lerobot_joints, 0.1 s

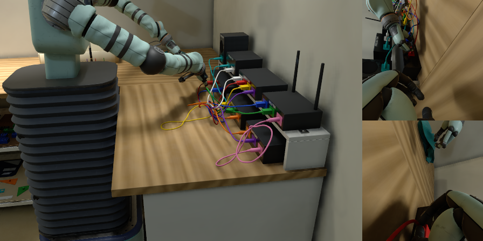R joints 61 13 -66 61 -136 26 146, 566 109 27, 49 12 -86, 13 97 21, 0, tips 14 28 90, 17 40 90, 6 38 52. L joints 41 84 -66 108 55 -17 -12, 483 343 72, 48 22 -85, -42 91 0, 8, tips 14 -25 90, 15 -54 92, 6 -37 62. Torso joints 266. Base. Camera 258 -1318 531, 12 90 -43, 99 -14 -2
{"right_j1.pos": 60.6, "right_j2.pos": 12.7, "right_j3.pos": -66.0, "right_j4.pos": 60.9, "right_j5.pos": -136.0, "right_j6.pos": 26.4, "right_j7.pos": 145.8, "right_grip.pos": 0, "right_thumb_x.pos": 13.9, "right_thumb_y.pos": 28.4, "right_thumb_z.pos": 89.6, "right_index_x.pos": 16.5, "right_index_y.pos": 40.2, "right_index_z.pos": 90.3, "right_middle_x.pos": 5.8, "right_middle_y.pos": 37.9, "right_middle_z.pos": 52.2, "left_j1.pos": 41.3, "left_j2.pos": 83.6, "left_j3.pos": -65.8, "left_j4.pos": 108.3, "left_j5.pos": 55.3, "left_j6.pos": -16.7, "left_j7.pos": -12.2, "left_grip.pos": 9, "left_thumb_x.pos": 14.3, "left_thumb_y.pos": -25.3, "left_thumb_z.pos": 90.4, "left_index_x.pos": 14.6, "left_index_y.pos": -54.1, "left_index_z.pos": 91.7, "left_middle_x.pos": 5.5, "left_middle_y.pos": -36.8, "left_middle_z.pos": 62.1, "t1.pos": 265.7, "forward.pos": 0.0, "left.pos": 0.0, "turn_left.pos": 0.0}

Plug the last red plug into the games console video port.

{"right_j1.pos": 61.4, "right_j2.pos": 12.5, "right_j3.pos": -66.4, "right_j4.pos": 59.5, "right_j5.pos": -133.5, "right_j6.pos": 25.6, "right_j7.pos": 144.2, "right_grip.pos": 0, "right_thumb_x.pos": 15.4, "right_thumb_y.pos": 37.9, "right_thumb_z.pos": 86.1, "right_index_x.pos": 17.5, "right_index_y.pos": 36.7, "right_index_z.pos": 86.3, "right_middle_x.pos": 5.8, "right_middle_y.pos": 37.5, "right_middle_z.pos": 54.7, "left_j1.pos": 41.6, "left_j2.pos": 83.4, "left_j3.pos": -66.2, "left_j4.pos": 108.0, "left_j5.pos": 55.6, "left_j6.pos": -16.6, "left_j7.pos": -12.5, "left_grip.pos": 9, "left_thumb_x.pos": 14.3, "left_thumb_y.pos": -25.4, "left_thumb_z.pos": 90.4, "left_index_x.pos": 14.7, "left_index_y.pos": -54.3, "left_index_z.pos": 91.6, "left_middle_x.pos": 5.5, "left_middle_y.pos": -36.8, "left_middle_z.pos": 61.5, "t1.pos": 265.8, "forward.pos": -0.3, "left.pos": 0.0, "turn_left.pos": 0.0}
